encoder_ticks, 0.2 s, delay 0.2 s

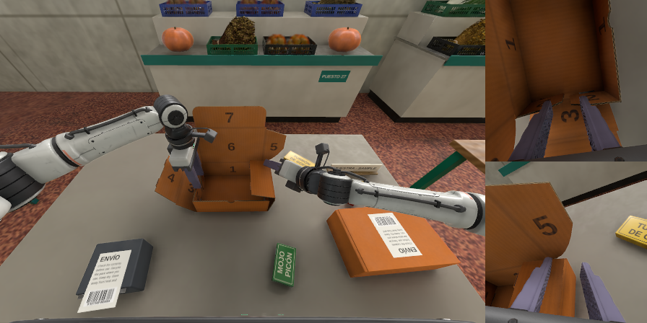R joints 60 50 -89 116 11 -45 110, 546 -110 92, 74 36 -57, 0 -84 -54, 45. L joints 71 34 -75 90 76 -91 -36, 494 151 86, 0 -5 -100, -100 1 0, 43. Torso joints 389. Base. Head 0 48. Camera 145 -1 557, 67 0 -74, 0 -100 0
2729,2621,1031,3371,2170,1531,3302,45,2853,2431,1190,3077,2911,1010,1635,43,389,0,0,2048,2048,2593

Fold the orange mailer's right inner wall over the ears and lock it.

2677,2514,1020,3346,2024,1392,3338,45,2838,2425,1177,3052,2904,1022,1621,45,387,0,0,2048,2049,2593
